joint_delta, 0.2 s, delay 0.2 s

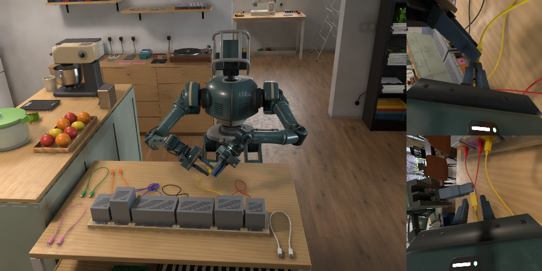R joints 49 36 -37 93 92 -71 21, 533 -92 131, 18 80 -58, 34 -60 -72, 28. L joints 72 20 -70 89 70 -58 -87, 557 -64 129, 35 -62 -71, -35 61 -71, 7. Torso joints 303. Base. Camera 1988 46 1020, -89 -10 -44, -9 100 -4

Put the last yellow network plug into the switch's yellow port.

R498493496498492506501500 L500500500500500500500493 B500500500
